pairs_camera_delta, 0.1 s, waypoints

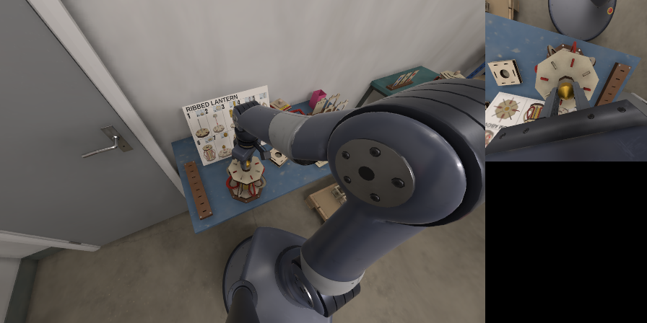R 15 5 615, 0 56 83, -57 68 -46, 28. Base. Camera 716, 0 -56 -83

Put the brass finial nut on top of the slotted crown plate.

position x=+0 y=+0 z=+0 rotation rx=-0.1 ry=+9.4 rz=+13.9 grip=+8 | base forward=+0 left=+0 turn_left=+0.0
